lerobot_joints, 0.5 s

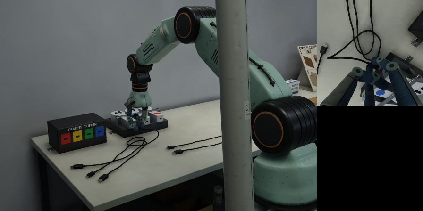R joints 1 43 71 -1 55 -1, 609 -17 58, 4 -2 -100, 100 0 4, 19, tips 0 28 102, 11 5 148, -12 4 148. Torso joints 258. Base. Camera -467 661 525, 78 -56 -29, -58 -82 1
{"j1.pos": 1.1, "j2.pos": 43.1, "j3.pos": 70.8, "j4.pos": -1.0, "j5.pos": 55.0, "j6.pos": -0.6, "grip.pos": 14, "thumb_x.pos": 0.0, "thumb_y.pos": 28.3, "thumb_z.pos": 101.8, "index_x.pos": 11.4, "index_y.pos": 4.7, "index_z.pos": 148.0, "middle_x.pos": -11.7, "middle_y.pos": 4.2, "middle_z.pos": 147.8, "t1.pos": 258.3, "forward.pos": 0.0, "left.pos": 0.0, "turn_left.pos": 0.0}

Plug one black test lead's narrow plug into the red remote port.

{"j1.pos": 1.3, "j2.pos": 43.2, "j3.pos": 70.7, "j4.pos": -0.4, "j5.pos": 53.8, "j6.pos": -1.1, "grip.pos": 11, "thumb_x.pos": 0.0, "thumb_y.pos": 28.3, "thumb_z.pos": 102.6, "index_x.pos": -10.0, "index_y.pos": 1.6, "index_z.pos": 137.0, "middle_x.pos": 9.1, "middle_y.pos": 1.3, "middle_z.pos": 136.9, "t1.pos": 258.3, "forward.pos": -0.1, "left.pos": -0.2, "turn_left.pos": 0.0}
